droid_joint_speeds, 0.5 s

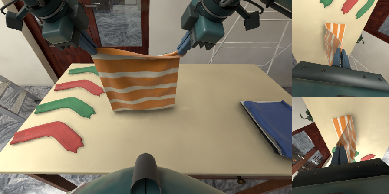R joints 101 40 -70 111 -94 91 -22, 472 -105 481, 46 22 -86, -88 0 -47, 3. L joints 113 51 -84 114 -87 82 -27, 471 153 482, 48 -22 -85, 87 0 49, 4. Torso joints 381. Base. Head 0 45. Camera 111 0 643, 71 0 -70, 0 -100 0

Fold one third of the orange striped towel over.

[-0.11, 0.08, -0.01, 0.22, 0.13, 0.02, 0.17, 0.98, -0.09, 0.09, -0.02, 0.21, 0.10, 0.03, 0.14, 0.99, 0.000, 0.000, 0.000, 0.000, 0.00, 0.00]
